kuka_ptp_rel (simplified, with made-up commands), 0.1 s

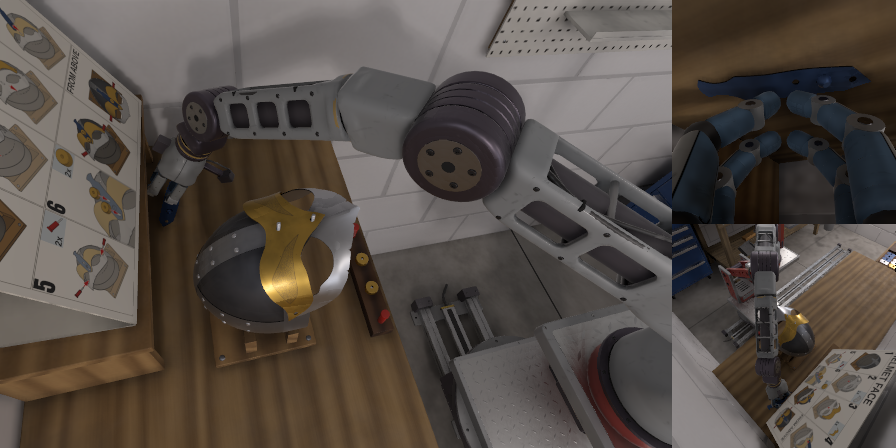R joints 44 73 48 22 33 -129, 928 -570 36, 47 -17 -87, 34 94 0, 4, tips 18 -10 147, 18 10 146, -18 10 146, -18 -10 146. Torso joints 452. Base. Camera 821 -40 702, -26 -49 -83, -95 26 15

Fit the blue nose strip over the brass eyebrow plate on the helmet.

PTP_REL {A1 0.01, A2 0.51, A3 -0.48, A4 0.02, A5 -0.02, A6 -0.03}
GRIP(4.7)
